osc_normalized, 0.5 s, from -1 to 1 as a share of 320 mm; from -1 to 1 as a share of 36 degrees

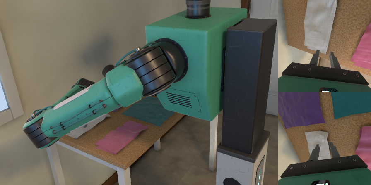R 611 -88 74, 33 0 -94, -94 0 -33, 36. L 610 84 75, 34 1 -94, -94 0 -34, 36. Base. Camera -359 859 779, 56 -71 -43, -81 -59 -8

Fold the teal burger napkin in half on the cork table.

[-0.019, 0.001, 0.163, -0.007, 0.340, 0.000, 0.29, -0.021, 0.000, 0.162, 0.005, 0.342, 0.012, 0.29, 0.000, 0.000, 0.000]
